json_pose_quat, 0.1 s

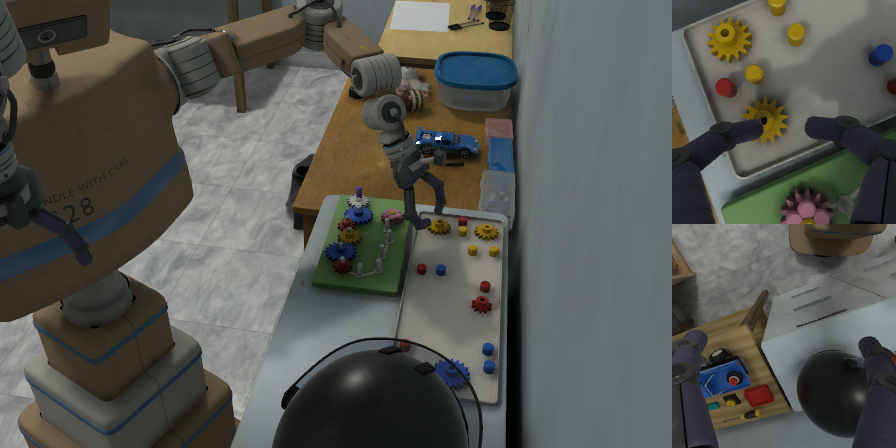R 344 -276 357, 0 0 -100, 0 100 0, 126, tips 0 -74 146, 0 74 147. L 457 472 36, 52 1 -85, 3 -100 0, 31, tips 0 24 130, 0 -24 131. Base. Camera 921 -544 856, -45 66 -60, 83 56 0
{"right": {"position": [0.344, -0.276, 0.357], "rotation": [0.000, 0.000, -1.000, 0.000], "gripper": 0.126, "thumb": [0.000, -0.074, 0.146], "index": [0.000, 0.074, 0.147]}, "left": {"position": [0.457, 0.472, 0.036], "rotation": [0.003, -0.962, -0.015, -0.272], "gripper": 0.031, "thumb": [0.000, 0.024, 0.130], "index": [0.000, -0.024, 0.131]}, "base": [0.000, 0.000, 0.000]}

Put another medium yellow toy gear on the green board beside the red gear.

{"right": {"position": [0.344, -0.277, 0.357]}, "left": {"position": [0.464, 0.491, 0.026], "rotation": [0.011, -0.961, -0.036, -0.275], "gripper": 0.032}}
